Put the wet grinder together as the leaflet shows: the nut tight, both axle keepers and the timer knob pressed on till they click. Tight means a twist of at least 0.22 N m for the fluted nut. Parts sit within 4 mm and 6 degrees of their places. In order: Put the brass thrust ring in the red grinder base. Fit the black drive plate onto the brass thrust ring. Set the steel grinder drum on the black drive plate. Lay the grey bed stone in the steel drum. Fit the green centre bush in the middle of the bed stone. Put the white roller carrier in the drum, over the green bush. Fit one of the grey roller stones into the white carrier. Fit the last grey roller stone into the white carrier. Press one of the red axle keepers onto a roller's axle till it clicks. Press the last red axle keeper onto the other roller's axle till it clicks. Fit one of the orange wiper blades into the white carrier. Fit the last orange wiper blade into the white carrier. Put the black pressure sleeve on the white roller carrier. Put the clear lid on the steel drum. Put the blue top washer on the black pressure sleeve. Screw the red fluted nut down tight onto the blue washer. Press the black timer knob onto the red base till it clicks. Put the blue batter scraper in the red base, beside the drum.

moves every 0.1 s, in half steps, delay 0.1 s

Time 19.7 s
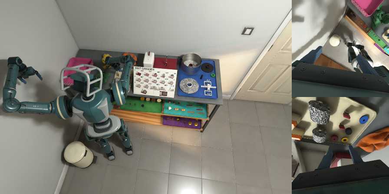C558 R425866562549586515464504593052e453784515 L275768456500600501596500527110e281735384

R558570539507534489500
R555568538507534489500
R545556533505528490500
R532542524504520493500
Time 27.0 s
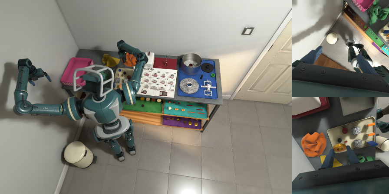C558 R436836567500600500483500401039e488773511 L298768450500600501595500530110e309736378

B486460509
B486460509
B486460509
B486461509
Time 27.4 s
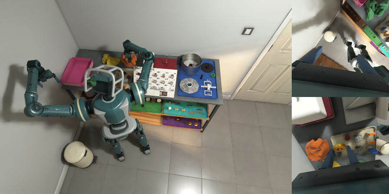C558 R450836567500600500486500401039e503773513 L315768447500600501594500533110e327736375

B486461509
B486461509
B486463509
B488466508
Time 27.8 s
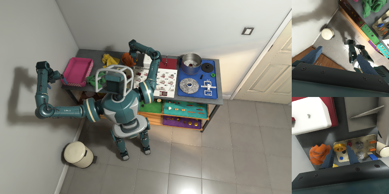C558 R463836568500600500488500401039e517773514 L331768443500600501594500535110e345736372

B488468507
B490471507
B490474506
B492477505
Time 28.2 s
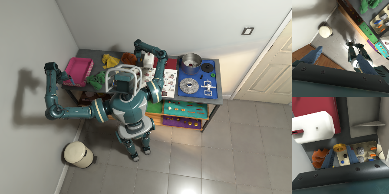C558 R474836568500600500490500400039e528773516 L344768441500600501593500537110e359736370

B493481504
B495485504
B496489503
B497493502
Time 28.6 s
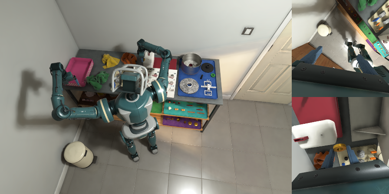C558 R480836568500600500492500400039e534773517 L352768440500600501592500538110e367736369

hold
B499497500
B497494501
B495489502
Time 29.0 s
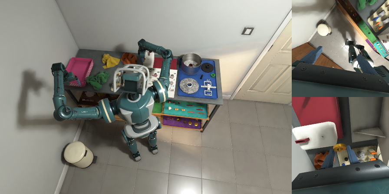C558 R481836568500600500492500400039e536773517 L353768440500600501592500539110e369736369

B492484503
B490480504
B489476505
B488473505
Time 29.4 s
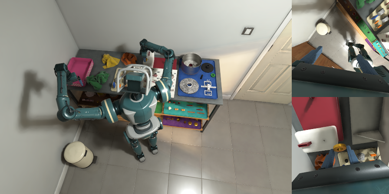C558 R487836568500600500493500400039e543773517 L361768438500600501592500539110e378736368

B486470506
B484468507
B483466507
B482463507
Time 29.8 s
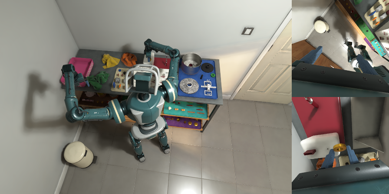C558 R499836568500600500495500400039e556773518 L374768435500600501591500541110e393736365

B481461508
B481460508
B481460508
B481460508
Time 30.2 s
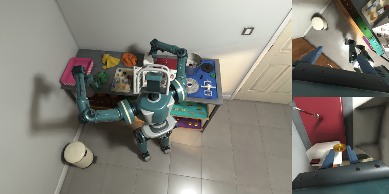C558 R511836567500600500497500400039e568773519 L389768433500600501590500543110e408736363

B481461508
B481462507
B482463507
B484465507
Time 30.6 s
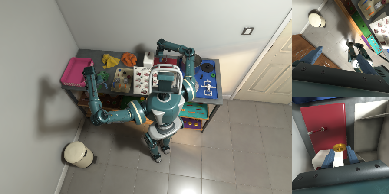C558 R526836567500600500499500400039e583773520 L407768430500600501589500545110e427736361

B485468507
B486471506
B487474505
B489477504
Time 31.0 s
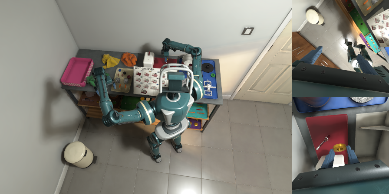C558 R538836568500600500501500400039e596773521 L422768428499600501588500547110e443736359

B491481504
B493486503
B495490502
B497495501
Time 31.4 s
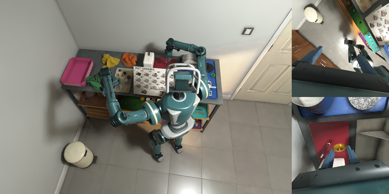C558 R545836568500600500502500400039e604773522 L431768427499600501588500548110e452736358

hold
hold
hold
hold
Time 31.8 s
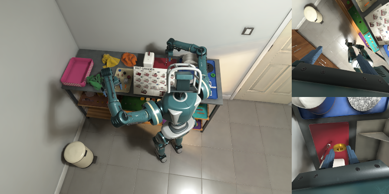C558 R546836568500600500502500400039e605773522 L432768427500600501588500548110e454736358

hold
R496494506500504508500
R493490514501508518500
R491484523502510526500
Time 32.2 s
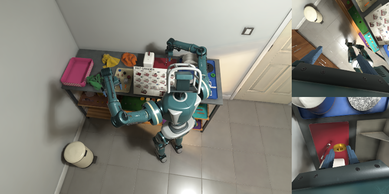C558 R546835569496600501500501400039e607773522 L432768427500600501588500548110e454736358

R490480527502512532500
R488478529502514536500
R488480531502516538500
R488484533504516538500
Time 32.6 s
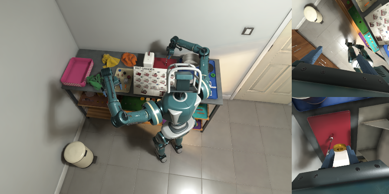C558 R543831574474596503491501400039e614776521 L432768427500600501588500548110e454736358

R488490535504514536500
R488494537506514536500
R490498537506514534500
R492498531506512528500
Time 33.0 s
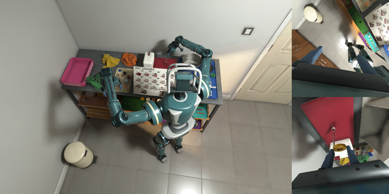C558 R541829582450586510480501402039e620781521 L432768427500600501588500548110e454736358

R493500522505510522500
R497500512
hold
hold
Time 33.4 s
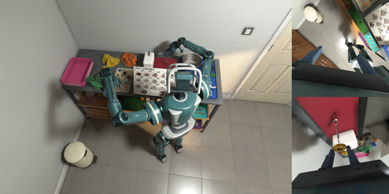C558 R540830586441579516475500403039e622783520 L432768427500600501588500548110e454736358

R498500498
R498504498500500502500
R496522498
R496546498500500502500
